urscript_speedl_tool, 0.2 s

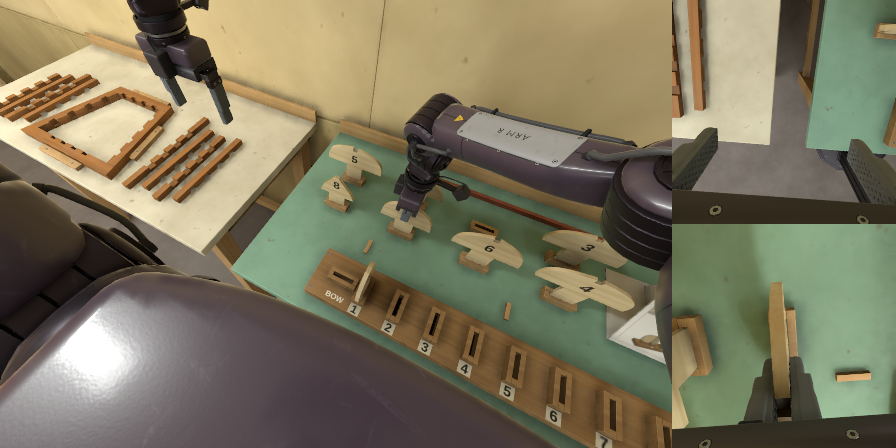R 178 557 380, 0 100 0, -47 0 -88, 9. L -259 315 467, 0 100 0, 88 0 -47, 110. Base. Head 28 57. Camera 646, 0 85 53, 100 0 0

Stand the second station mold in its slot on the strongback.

speedl(in_tool([-0.001, 0.003, -0.087, 0.00, 0.00, 0.00]), a=5) # right
rq_move(255) # right
speedl(in_tool([0.000, 0.000, 0.000, 0.00, 0.00, 0.00]), a=5) # left
rq_move(0) # left
set_base([0.000, 0.000, 0.00])
set_head([0.00, 0.00])
